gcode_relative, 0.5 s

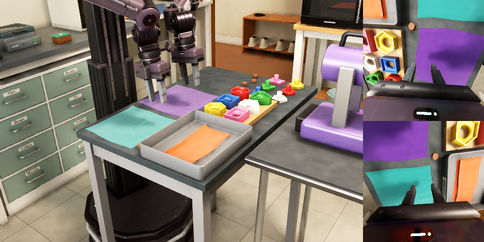R 356 -75 91, 13 3 -99, 97 22 14, 40. L 317 94 91, 14 3 -99, -97 -22 -14, 40. Base. Camera 1307 -673 570, -72 52 -45, 60 80 -5

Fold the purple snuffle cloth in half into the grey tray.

T1 G91 G1 X-51.5 Y40.9 Z-24.1 A-0.9 B4.2 C-0.7 S39.9
T2 G91 G1 X-49.3 Y41.6 Z-24.0 A-1.2 B4.3 C-0.7 S39.6
